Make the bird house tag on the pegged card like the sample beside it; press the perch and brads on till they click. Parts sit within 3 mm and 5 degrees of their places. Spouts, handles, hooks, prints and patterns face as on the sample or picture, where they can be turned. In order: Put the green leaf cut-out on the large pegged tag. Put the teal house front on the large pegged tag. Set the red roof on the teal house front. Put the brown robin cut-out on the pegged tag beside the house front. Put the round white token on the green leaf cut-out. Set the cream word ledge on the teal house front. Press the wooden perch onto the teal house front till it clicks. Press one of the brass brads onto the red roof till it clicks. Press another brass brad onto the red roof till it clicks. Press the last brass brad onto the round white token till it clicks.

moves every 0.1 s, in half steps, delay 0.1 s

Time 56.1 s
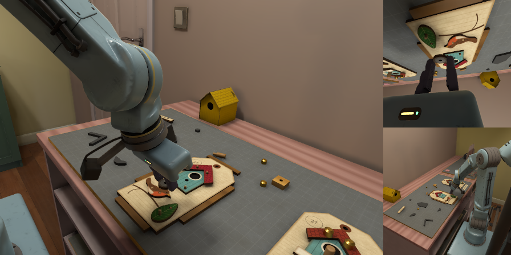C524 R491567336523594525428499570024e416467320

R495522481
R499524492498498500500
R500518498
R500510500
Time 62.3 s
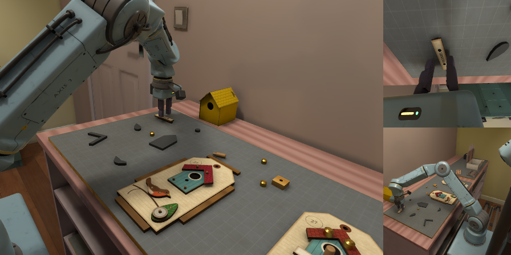C524 R480575440500600499442499419026e467498365

R500500500
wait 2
R500506500
R502510500
R502512502
R500512502
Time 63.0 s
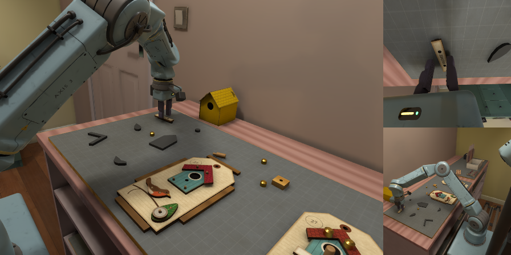C524 R480577440500600499442499419026e467499365

R500508500
hold
hold
R500500500500502498474
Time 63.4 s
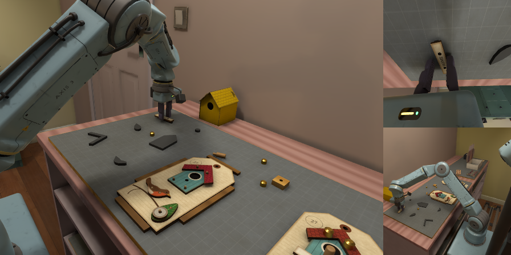C524 R480578440500600499442499419026e467500365

Re505504497
R500500500500500500500
hold
hold
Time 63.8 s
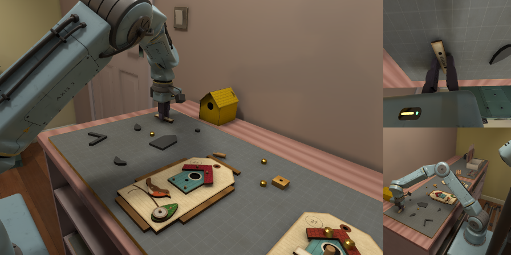C524 R480578440501600499441500419015e468500365

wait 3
R500490500
R500478498
R503462482
R507456461500502500500
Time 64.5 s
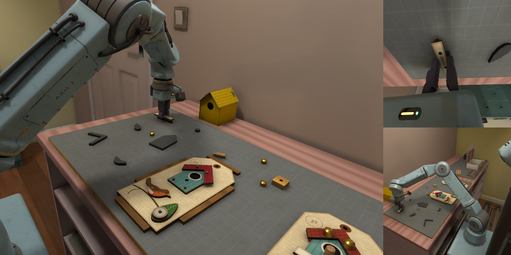C524 R481574439501600499441500419015e467498363

R512466433500504500500
R516482411500506500500
R520488400500506502500
R519490398500504502500
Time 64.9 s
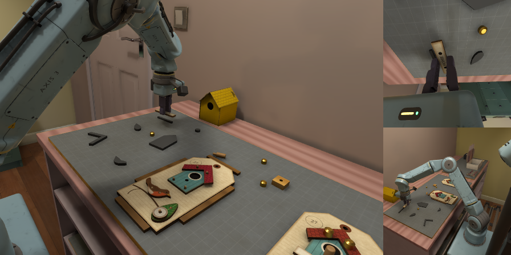C524 R483569424501600500438500421015e464488348

R519492398500504500500
R519492398500506500500
R520496400498506502500
R520498400498506502500e473476436
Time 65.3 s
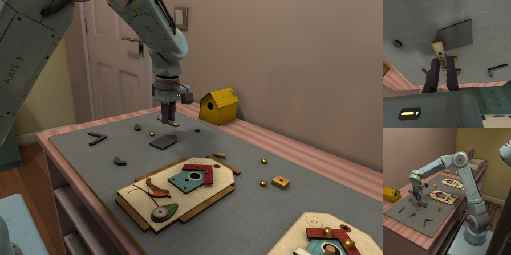C524 R488567402500600500436500424015e458481332

R521500398500506500500e469476437
R518500400500506500500
R518502400
R521504398500504500500
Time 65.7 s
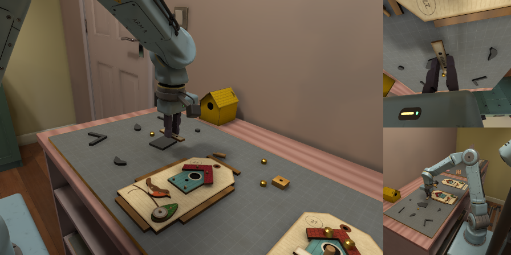C524 R492567377500600499432499426015e450476320

R520506400500506500500
R518506402500506500500
R516508415500504500500
R512510433498504500500
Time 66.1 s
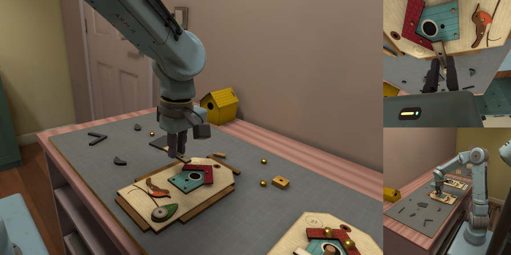C524 R496568358500600500430500429015e443473313

R510516457
R506522479
R501524492
R498520498
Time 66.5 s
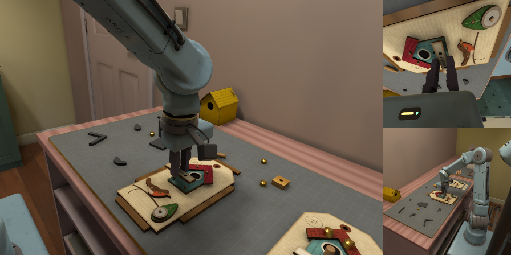C524 R498572350500600499429499430015e445474311

R500510500
hold
hold
hold
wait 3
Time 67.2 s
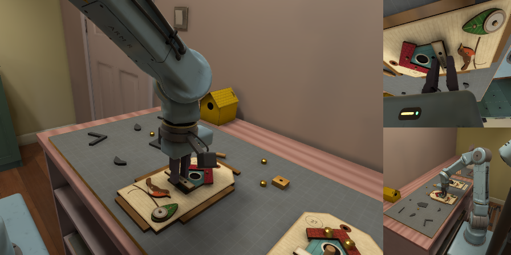C524 R498574350500600499429499430015e446474311

R500502500
R500506502500502500500
R502508502
R502508500
R500508500
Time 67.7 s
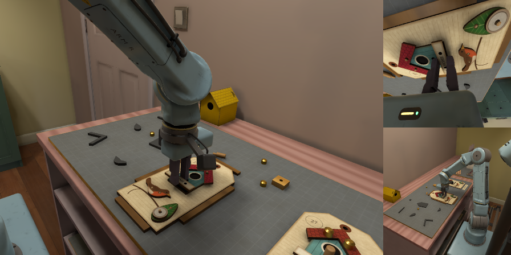C524 R498576350500600499428499431015e447475310

R500508500
R500506500
hold
hold
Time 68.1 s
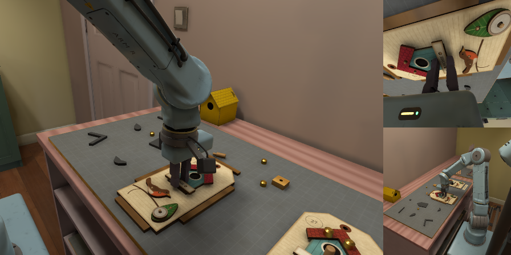C524 R498577350500600499428499431015e448475310

R500500500500500500510
R500500500500500500507
hold
hold
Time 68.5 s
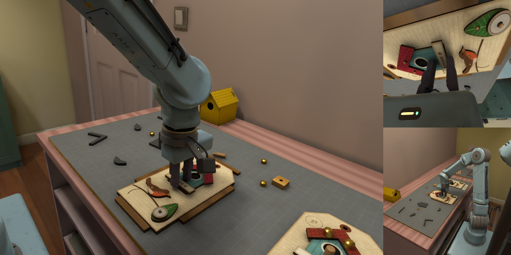C524 R498577350500600499428499431022e448475311

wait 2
R498500500
R498498498
R498488498
R502476502502498502500
R515468519505492507500
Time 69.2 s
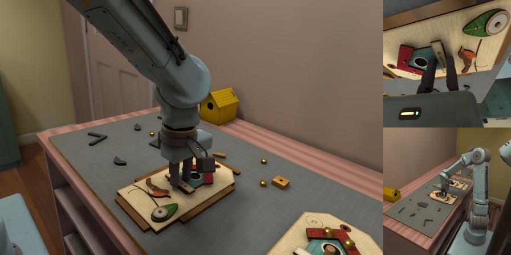C524 R498575349500600499428499430022e446474310

R530470536510486512500e538518481
R539480552515480517500
R544490557518476522500
R548496562518474524500
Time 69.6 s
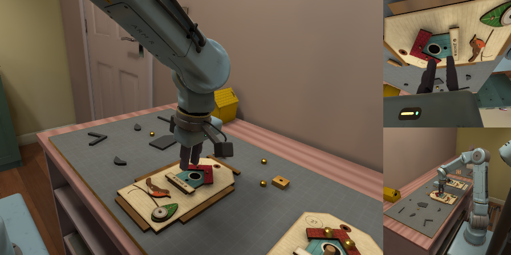C524 R506569360487599508439499420022e459481307

R548498562516474523500
R546500561514474523500
R546502559514476525500
R546504557511476526500
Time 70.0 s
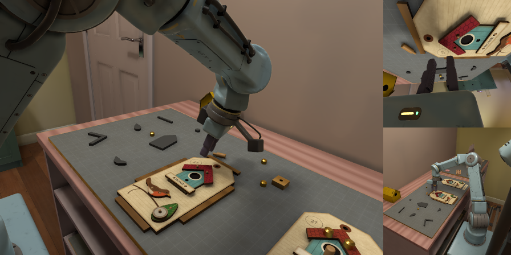C524 R515569372469594514454499411022e479496310

R545506555510476524500
R536512545509480520500
R525520531505486515500
R511524516502492509500
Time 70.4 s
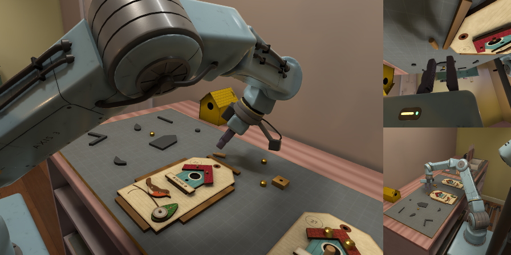C524 R523571382452586515469499405022e492511320

R503524507
R500514500
hold
hold
